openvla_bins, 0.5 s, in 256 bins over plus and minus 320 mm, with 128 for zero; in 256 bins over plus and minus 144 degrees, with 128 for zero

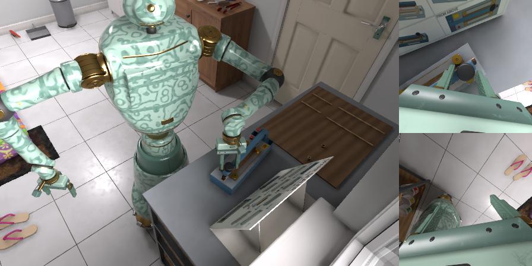R -629 274 1239, -3 68 73, -100 -8 3, 110. L 118 130 1089, -1 85 53, -100 4 -8, 49. Base. Camera 1798, 3 -68 -73

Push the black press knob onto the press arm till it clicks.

128 128 128 128 128 128 255 127 119 121 128 128 128 114 128 128 128
